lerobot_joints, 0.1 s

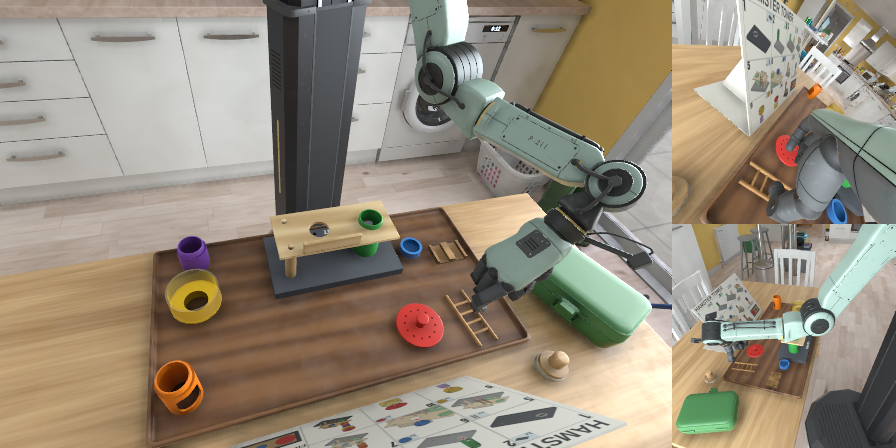R joints 2 25 66 -36 -100 101, 613 -140 104, 0 0 -100, -29 -96 0, 35, tips 21 19 136, 20 94 137, 7 52 89, -13 49 79. Torso joints 748. Base. Camera 668 -625 659, -49 48 -73, 63 77 9
{"j1.pos": 1.7, "j2.pos": 25.4, "j3.pos": 66.1, "j4.pos": -36.4, "j5.pos": -100.3, "j6.pos": 101.2, "grip.pos": 30, "thumb_x.pos": 20.8, "thumb_y.pos": 18.9, "thumb_z.pos": 135.9, "index_x.pos": 20.5, "index_y.pos": 93.5, "index_z.pos": 136.9, "middle_x.pos": 7.4, "middle_y.pos": 52.2, "middle_z.pos": 89.3, "ring_x.pos": -13.4, "ring_y.pos": 48.9, "ring_z.pos": 79.4, "t1.pos": 748.2, "forward.pos": 0.0, "left.pos": 0.0, "turn_left.pos": 0.0}

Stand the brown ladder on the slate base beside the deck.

{"j1.pos": 1.7, "j2.pos": 25.4, "j3.pos": 66.1, "j4.pos": -36.4, "j5.pos": -100.2, "j6.pos": 101.2, "grip.pos": 31, "thumb_x.pos": 20.7, "thumb_y.pos": 18.9, "thumb_z.pos": 135.8, "index_x.pos": 20.5, "index_y.pos": 93.6, "index_z.pos": 136.9, "middle_x.pos": 7.2, "middle_y.pos": 52.2, "middle_z.pos": 88.9, "ring_x.pos": -13.4, "ring_y.pos": 49.0, "ring_z.pos": 79.6, "t1.pos": 722.6, "forward.pos": 0.0, "left.pos": 0.0, "turn_left.pos": 0.0}
